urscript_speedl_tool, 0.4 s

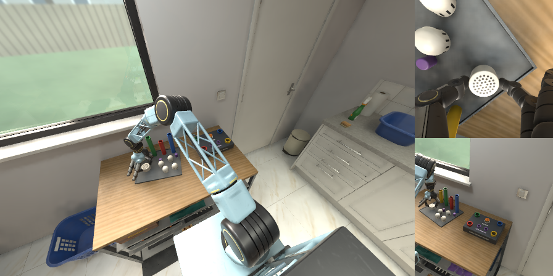R -471 883 610, -3 100 -3, -56 -4 -83, 52, tips 0 -39 176, 30 117 163, 0 36 177, -30 117 163. Base. Camera 938, 0 69 72, 100 0 0

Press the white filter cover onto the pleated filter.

speedl(in_tool([0.039, -0.021, -0.180, 0.00, 0.00, 0.00]), a=5)
rq_move(195)
set_thumb([0.000, 0.013, -0.006])
set_index([0.000, -0.020, 0.014])
set_middle([0.000, -0.015, -0.012])
set_ring([0.000, -0.020, 0.014])
set_base([0.000, 0.000, 0.000])
